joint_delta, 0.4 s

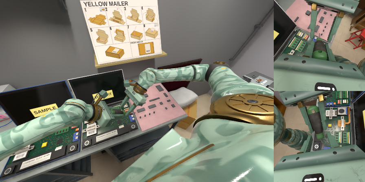R joints 62 67 -75 123 -92 58 117, 363 -152 171, 0 71 -71, 100 0 0, 49. L joints 76 19 -91 110 84 -53 14, 363 -115 172, 1 -70 -72, -100 0 -1, 33. Torso joints 400. Base. Head -36 46. Camera 111 -48 588, 56 -41 -72, -59 -81 0

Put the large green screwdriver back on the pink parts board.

R487478491494477478524500 L500501500500500501499490 B500500500 E501500
